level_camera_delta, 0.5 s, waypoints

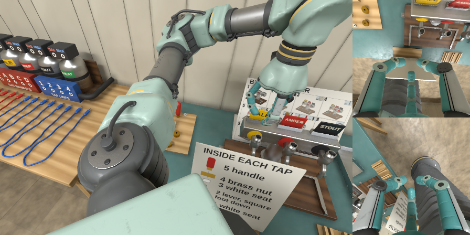R 442 294 -173, 0 100 0, -97 0 -26, 24, tips 0 -20 147, 17 10 147, -17 10 146. L 227 300 319, 0 100 0, 96 0 28, 28, tips 0 22 146, 19 -11 147, -19 -11 147. Base. Head 67 44. Camera 664, 0 70 72, 100 0 0

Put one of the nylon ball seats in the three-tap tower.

R499499501500500500499t500500500i499500500m500500500 L419576669500502500501t500500501i500500500m500500500 B500500500 E499500
